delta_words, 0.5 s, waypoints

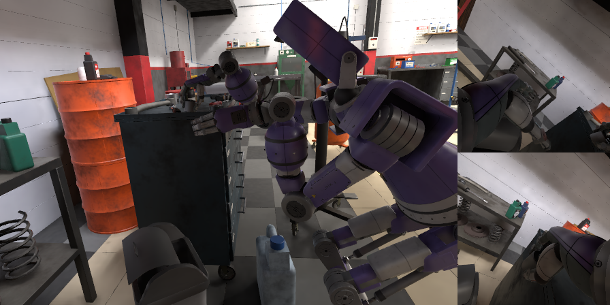R -162 129 1048, -32 95 4, -92 -32 23, 33, tips 17 22 124, 22 68 125, 3 71 126, -13 63 122. L -60 147 794, -56 29 78, 81 -2 59, 96, tips 15 12 123, 21 -106 124, 4 -106 125, -13 -107 122. Camera 1102, -2 30 95, 100 6 0

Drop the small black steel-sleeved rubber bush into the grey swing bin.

R left 14 down 186 near 70 tipnear 4 ccw 8 tipleft 1 close 15t500539485i498479493m501483494r501497499 L right 0
